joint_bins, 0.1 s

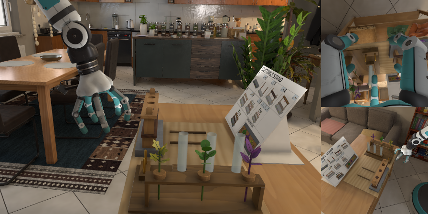R joints -7 42 105 -2 18 -20, 645 73 176, 26 2 -96, 84 49 24, 112, tips 0 -68 147, 59 -19 147, 37 50 147, -37 50 147, -60 -19 147. Torso joints 830. Base. Camera 816 -677 475, -1 95 -32, 100 2 2

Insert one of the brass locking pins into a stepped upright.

130 139 112 134 130 116 151 128 130 128 125 129 128 127 126 128 130 126 128 131 130 128 128 128 128 128
